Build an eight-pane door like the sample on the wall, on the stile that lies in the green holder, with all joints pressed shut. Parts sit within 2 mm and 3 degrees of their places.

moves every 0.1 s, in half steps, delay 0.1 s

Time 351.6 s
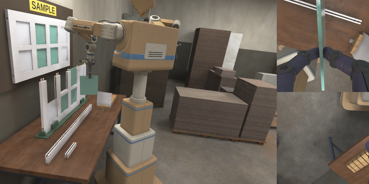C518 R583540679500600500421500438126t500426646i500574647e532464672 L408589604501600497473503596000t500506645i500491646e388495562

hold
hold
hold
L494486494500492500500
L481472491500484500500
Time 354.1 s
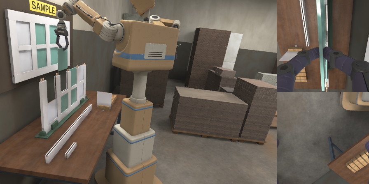C518 R583540679500600500421500438126t500426646i500574647e532464673 L358538593504600498400504507000t500506645i500492646e394463555

hold
hold
L506498496
hold
hold
hold
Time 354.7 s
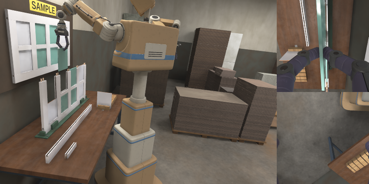C518 R583540679500600500421500438126t500426646i500574647e532464673 L358538593504600498400504507000t500506645i500492646e394463554

L504504498
L502512498
L502518498
L504520498
L504516498
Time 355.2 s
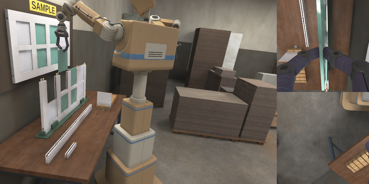C518 R583540679500600500421500438126t500426646i500574647e532464673 L358541593504600498400505507000t500506645i500492646e393464554

L504512496
L504506496
hold
hold
hold
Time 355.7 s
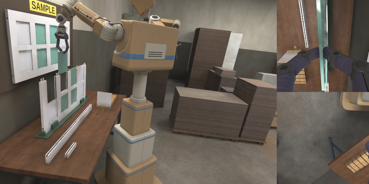C518 R583540679500600500421500438126t500426646i500574647e532464673 L358544593504600498400504508000t500506645i500492646e392466553

L504498498
L504502498
L504504498
L504504498
L504504496
L504504496
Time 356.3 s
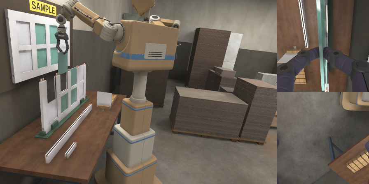C518 R583540679500600500421500438126t500426646i500574647e532464673 L358545593504600498400504508000t500506645i500492646e391466553

L504502498
hold
hold
hold
L504510496
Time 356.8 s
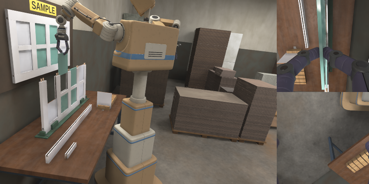C518 R583540679500600500421500438126t500426646i500574647e532464673 L358547593504600498400504507000t500506645i500492646e391467552

L502526496
L502554496498502500500
L502578498
L502594498500500500500
L502596498e480570505
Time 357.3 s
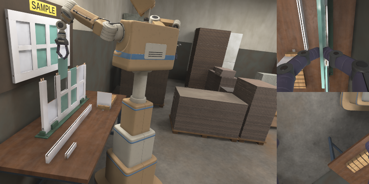C518 R583540679500600500421500438126t500426646i500574647e532464673 L358557593504600497400505508000t500506645i500492646e389473553

L504590498e484570507
L504580496e488568507
L504556498
L504536498
L504522498
